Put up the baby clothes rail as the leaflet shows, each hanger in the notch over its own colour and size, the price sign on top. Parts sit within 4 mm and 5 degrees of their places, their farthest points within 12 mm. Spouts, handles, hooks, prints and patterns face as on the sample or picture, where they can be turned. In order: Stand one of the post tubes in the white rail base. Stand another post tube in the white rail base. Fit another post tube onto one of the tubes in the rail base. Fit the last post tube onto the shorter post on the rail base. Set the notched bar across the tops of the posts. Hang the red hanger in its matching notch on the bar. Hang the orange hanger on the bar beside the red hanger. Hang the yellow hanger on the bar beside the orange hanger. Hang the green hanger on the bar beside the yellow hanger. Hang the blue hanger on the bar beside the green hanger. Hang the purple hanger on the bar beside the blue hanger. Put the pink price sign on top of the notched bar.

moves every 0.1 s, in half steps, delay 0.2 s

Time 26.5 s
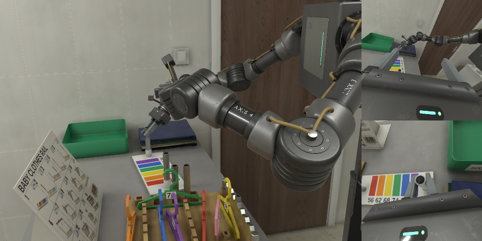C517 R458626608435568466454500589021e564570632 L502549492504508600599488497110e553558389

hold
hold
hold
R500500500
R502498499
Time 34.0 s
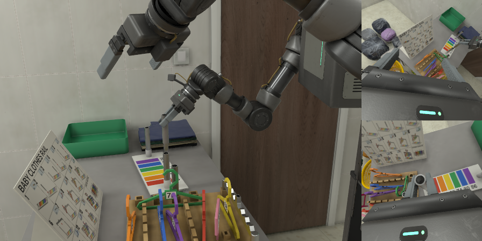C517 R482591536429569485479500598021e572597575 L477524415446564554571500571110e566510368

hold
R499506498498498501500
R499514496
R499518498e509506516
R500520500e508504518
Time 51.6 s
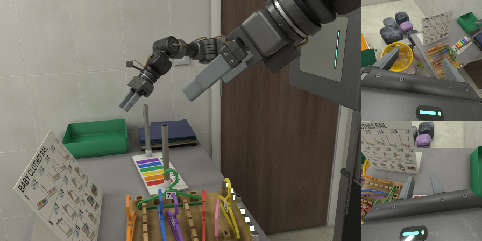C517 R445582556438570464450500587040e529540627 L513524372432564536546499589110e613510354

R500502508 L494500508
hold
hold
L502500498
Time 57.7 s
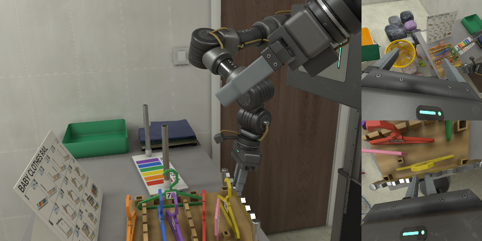C517 R540623482480598497486500599018e520526523 L520525367431564533542499591110e620510353

R474422579500488496500e472404575
R463432589502490496500e469424597
R455440591502490498500e473442607
R443444588500492500500e479446617
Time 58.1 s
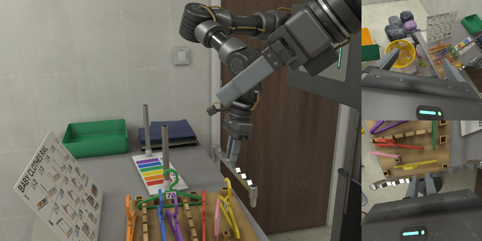C517 R536606496483598495477501597018e514507535 L520525367431564533542500591110e620510353

R438448582500494502500e485452622
R430452578500496502500e493462622
R428456578500498502500e501470622
R426458580500498504500e509472622
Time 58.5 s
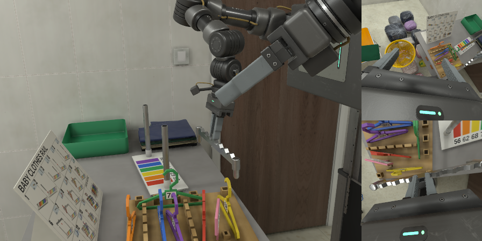C517 R524594514483598494471500596018e509496559 L520524367431564533542500591110e620510353

R430460582500498504500e517476617
R432460584e523480615
R434460586498500502500e529486611
R432464586e533490603
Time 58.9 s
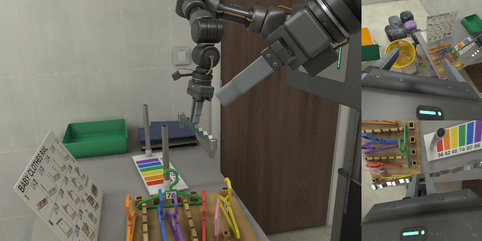C517 R509586530481598494469500595018e511490584 L520525367431564532542500591110e620510353

R430466586500500502500e535490591
R428466584
R428466582
R428470580
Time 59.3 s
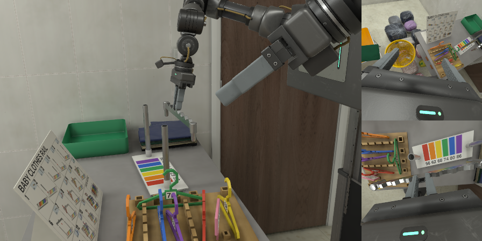C517 R494579548481598493468501595018e518488606 L520524367431564532542500591110e620510353

R428470580
R436476572
R446484559
R463494539
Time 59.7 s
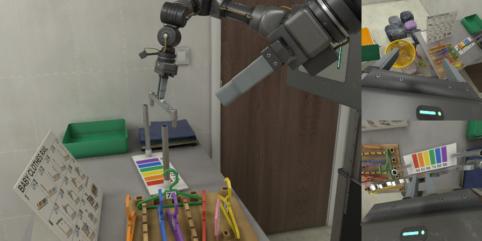C517 R479573565481598493468501595018e523489619 L520524367431564532542500591110e620510353

R479500523
R492502510
hold
hold
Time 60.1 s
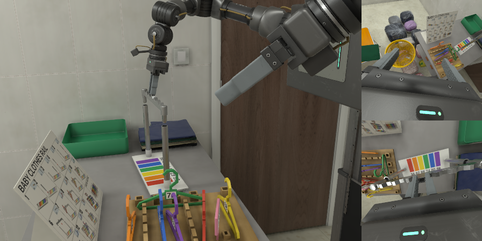C517 R472572573480598493469500595018e525490622 L520525367431564532542500591110e620510353

hold
hold
R502504498
R504510496
R504514496
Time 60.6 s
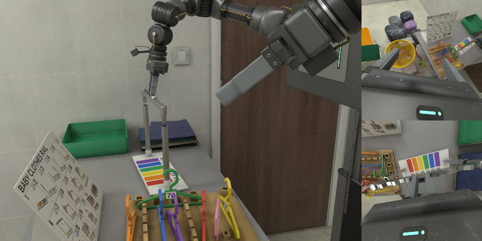C517 R472572573480598493469500595018e525490622 L520524367431564532542500591110e620510353

R502516498
R500518500
R500522500
R502526500
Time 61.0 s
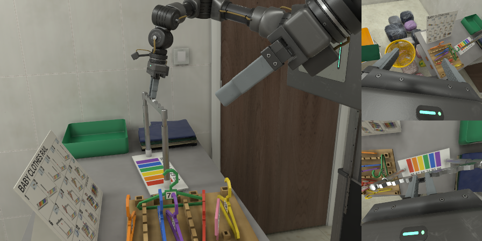C517 R472576573480598494469500595018e524491621 L520524367431564532542500591110e620510353

R502532502
R500532502
R500532502
R500528502
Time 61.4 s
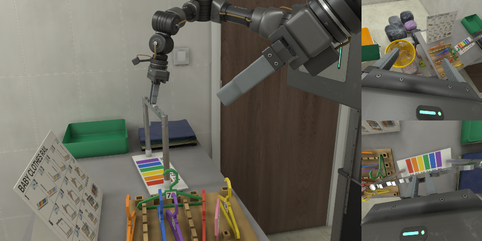C517 R472582572480598493469500595018e523495621 L520524367431564532542500591110e620510353

R500532502
hold
hold
hold
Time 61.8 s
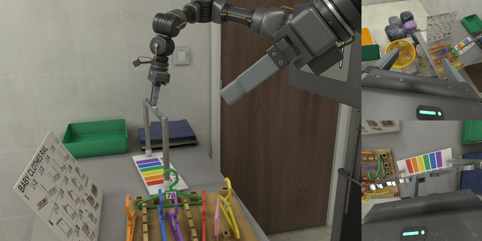C517 R473582572479598493469500595018e523496622 L521524367430564532542500591110e620510353

R498524502
R498514504
R498506504
R498498504
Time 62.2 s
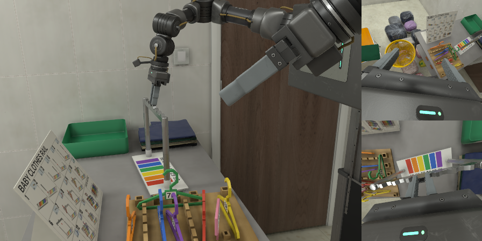C517 R473582572479598493469500595018e523496622 L521524367430564532542500591110e620510353

R500496502
R500496502
hold
hold
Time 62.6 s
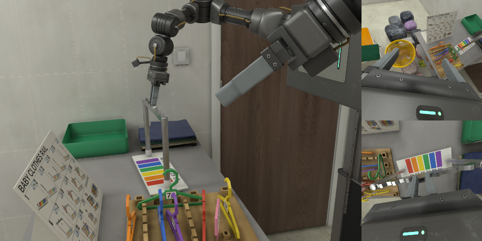C517 R472582572481598493469500595018e523496622 L520525367431564532542500591110e620510353

R500496502500500500516
hold
R500498500
hold
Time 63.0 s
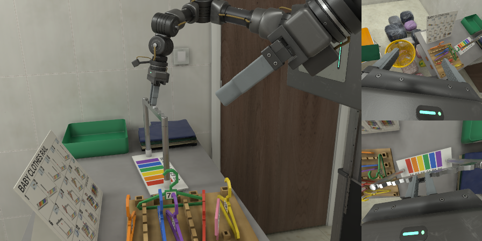C517 R472582573481598493469501595018e523496622 L520524367431564532542500591110e620510353

hold
hold
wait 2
R504490500
R506478502
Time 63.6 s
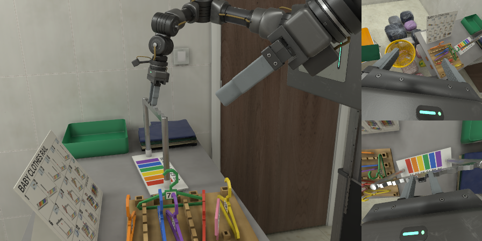C517 R472582573480598493469500595034e523495622 L520524367431564532542500591110e620510353

R508462502
R510454500500500500492
R512458494500496502500
R515472482500490502500
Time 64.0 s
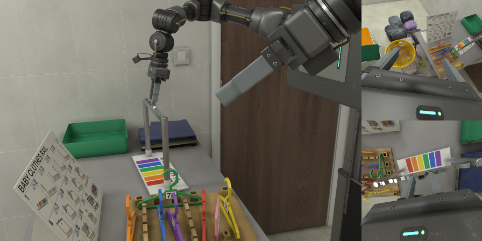C517 R473577573480598493469500595034e524493623 L520524367431564532542500591110e620510353

R519488459500484502500e496484486
R528500435500476504500e489488476
R534508413498470506500e481494467
R539512399496466506500e477500463
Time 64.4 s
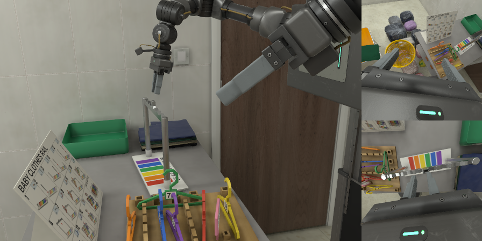C517 R476571569480598492463500593026e525490622 L520524367431564532542500591110e620510353

R543518395496464506500e473502453
R545522395496464506500e471506449
R545526399494464506500e471512447
R545532399492464506500e472518445
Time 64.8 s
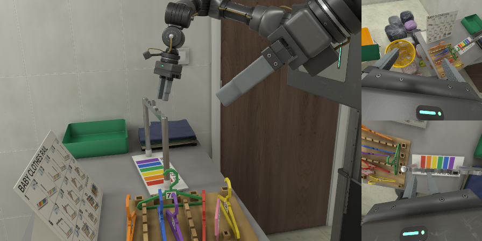C517 R484574549478596485442499581026e521489614 L520525367431564532542500591110e620510353

R547538401492464506500
R545544405492464506500
R543552407492464506500
R537556407490466506500
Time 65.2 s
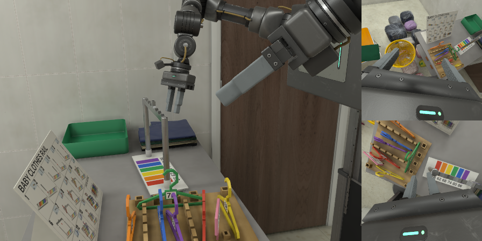C517 R493580528479595475423500564026e515492602 L520524367431564532542500591110e620510353

R533560409488468506500e478552443
R533562411488470506500
R535564411488470504500
R534564413486470504500
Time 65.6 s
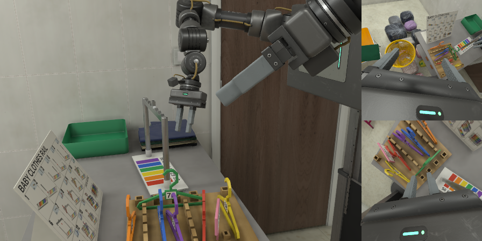C517 R502591509483592464410500543026e509502589 L520524367431564532542500591110e620510353

R536566413486470504500
R534562417486472504500
R530552427488476502500
R524544441492480502500
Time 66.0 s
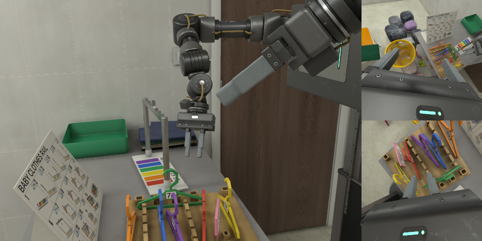C517 R509605490489588453403500523026e506517578 L520524367431564532542500591110e620510353

R517530458494486502500e503526468
R511518476496492502500
R504506488
hold
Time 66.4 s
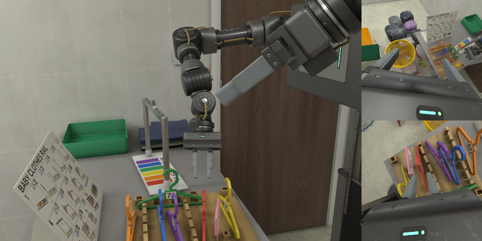C517 R514614477496585447400500508026e507527569 L520525367431564532542500591110e620510353

hold
R500500502
R500502500
R500508498
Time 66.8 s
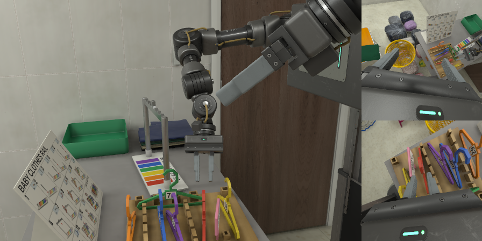C517 R515615475496584446400499507026e507527567 L520524367431564532542500591110e620510353

R500518496
R498536494500500498500
R498552490
R498556484
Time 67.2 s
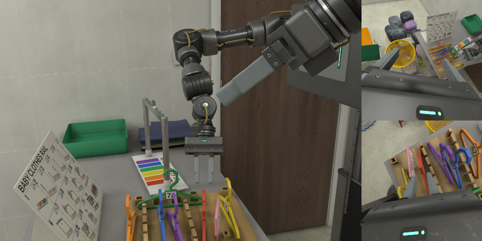C517 R515617475496584446400499507026e507529567 L520524367431564532542500591110e620510353

R499552480498500500500
R499538482
R500524488
R500510494
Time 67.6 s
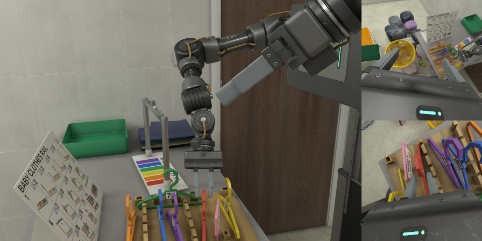C517 R515628472497584446400501507026e509537563 L520524367431564532542500591110e620510353

hold
hold
R500500500500500500481
hold
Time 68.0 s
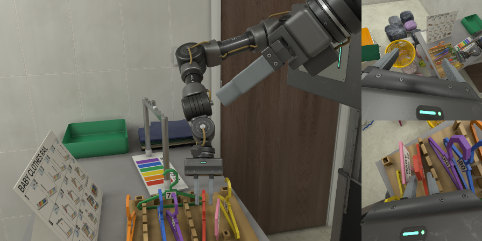C517 R515631470497584445400500507026e510540562 L520524367431564532542500591110e620510353

hold
hold
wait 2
R500488502
R500476502
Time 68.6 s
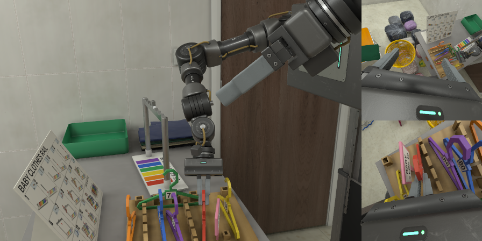C517 R514631470497584445400500507008e510540561 L520524367431564532542500591110e620510353

R500456502502502500500
R500440506504506500500
R505434524504516500500
R513440550506526498500
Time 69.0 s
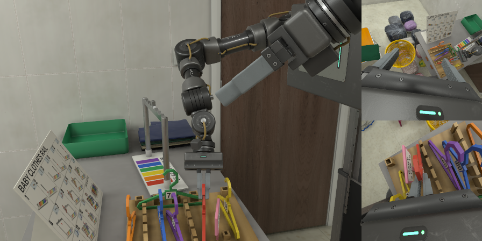C517 R514625470496584446400500508008e509537562 L520525367431564532542500591110e620510353

R516446576508530498500e491448542
R515450594510532498500e491440546
R513452602510532496500e497438548
R509452604512532494500
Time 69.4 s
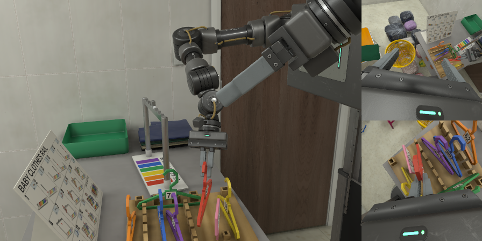C517 R517611485486587453404500528008e506523570 L520525367431564532542500591110e620510353

R505450602514534492500
R503448602516534492500
R501444604516534492500
R499446604516534490500
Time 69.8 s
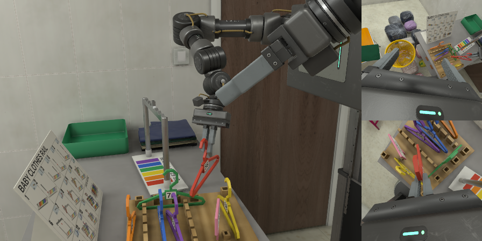C517 R519601506480592465414501550008e507510580 L520524367431564532542500591110e620510353

R495446606514536488500e523424553
R495450606512536488500
R493454608510536488500
R489462610510536490500
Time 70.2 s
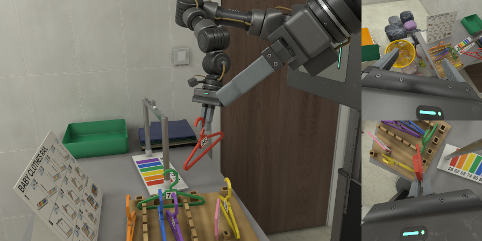C517 R518591525480595477427500568008e510498588 L520524367431564533542500591110e620510353

R481476608506536494500
R473488601502536500500e541494593
R462502579496534508500e534512575
R453510551491528518500e522522555
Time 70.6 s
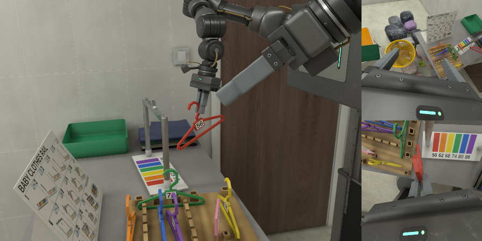C517 R514584549479597487449500586008e519491612 L520524367431564533542500591110e620510353

R447516521489520526500
R446514502489516530500
R452510493489512530500
R460506491491508526500
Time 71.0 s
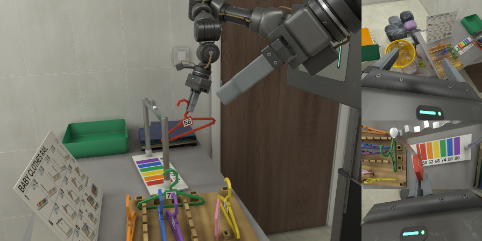C517 R504586556462591485464500593008e522496620 L520524367431564532542500591110e620510353

R474504493493504518500
R486502496496502510500
R494500498498502506500
hold
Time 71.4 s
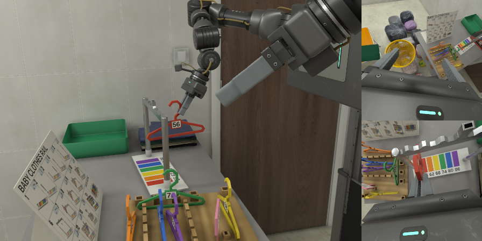C517 R498587554450585483468500595008e521500620 L520525367431564532542500591110e620510353

hold
hold
R492500498
R482502495
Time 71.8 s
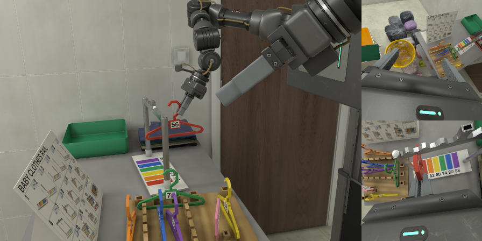C517 R497587554448584483469500595008e521501620 L520525367431564532542500591110e620510353

R470504491
R464506489
R464512489500498500500
R468520489e492512490
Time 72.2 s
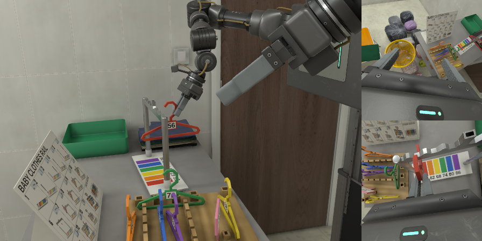C517 R493588553448584483469500595008e520502620 L520524367431564532542500591110e620510353

R474524493500500500500e492514490
R482524493
R488524498
R492520498
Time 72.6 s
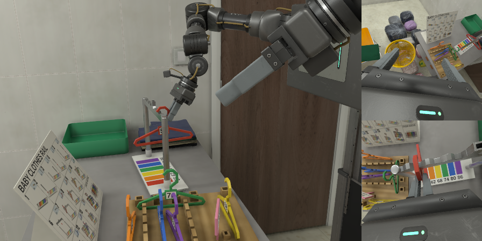C517 R487592551449584483468500595008e519504618 L520525367431564532542500591110e620510353

R496516500
R500512500
R502508500
hold
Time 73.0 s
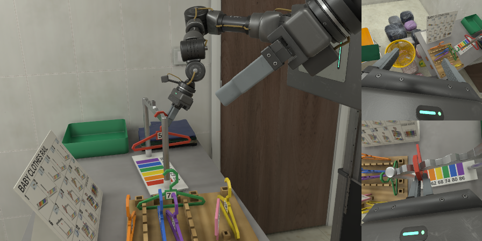C517 R485597550449584483468500595008e518508618 L520524367431564532542500591110e620510353

hold
R500500500500500500518
hold
hold
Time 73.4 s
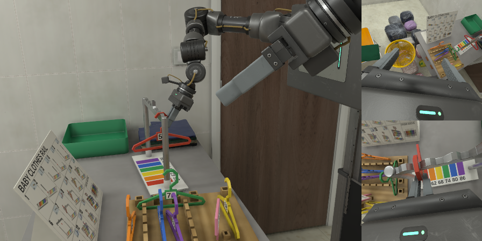C517 R485597550448584483468500595008e518509618 L520524367431564532542500591110e620510353

hold
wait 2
R506492502
R510480504
R518460507
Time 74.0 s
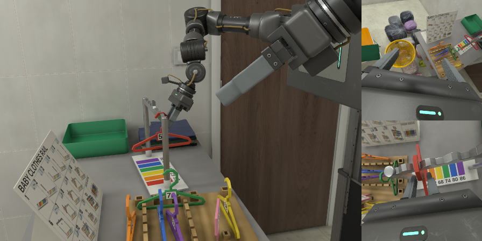C517 R485597550448584483468500595026e518509618 L520524367431564532542500591110e620510353

R522444507500500500540
R520434507500500500540
R514436502502500498540e510444498
R504450490502506498540e497450476
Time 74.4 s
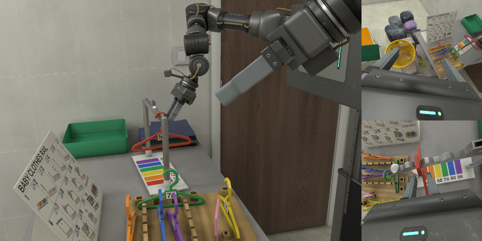C517 R488590551448584482468500595026e520504619 L520524367431564532542500591110e620510353

R495464474500510500531e483458448
R485478448500514500500e470460419
R478486425500514498500
R473492405502514498500
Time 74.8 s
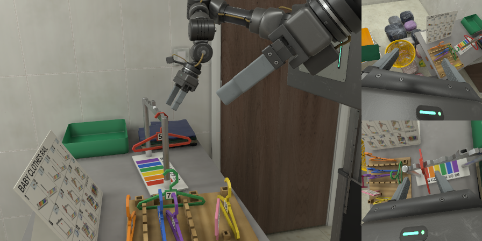C517 R490579549448584484471500596072e520494615 L520524368431564532542500591110e620510353

R471498395500514500500
R473508393500512502500
R475520395500508502500
R475534399e487524388
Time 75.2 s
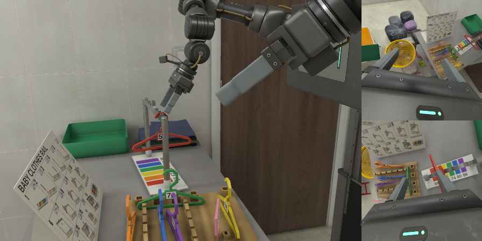C517 R484577531447584490481500598074e512489591 L520525367431564532542500591110e620510353

R477546403500502500500
R479554405500502500500
R479556407
R477558409498502502500
